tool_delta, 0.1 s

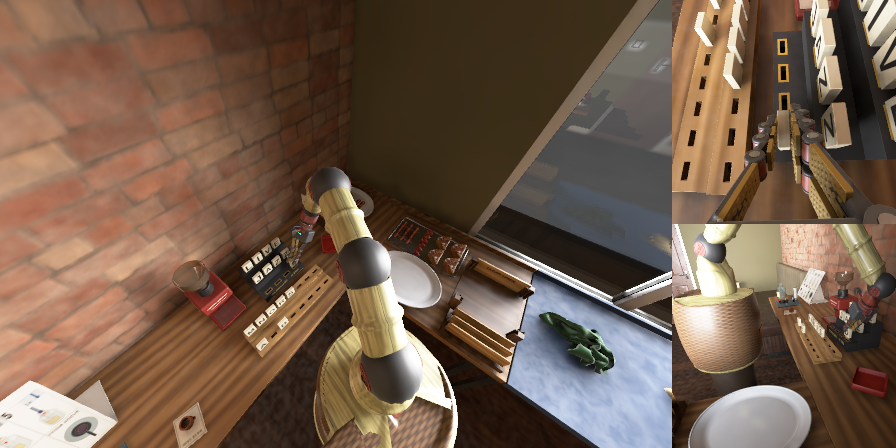R -205 933 572, -37 80 -48, -78 0 62, 13. Base. Camera 1046, 0 76 65, 100 0 0

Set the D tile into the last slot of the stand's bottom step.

R495500507499500500487 B500500500
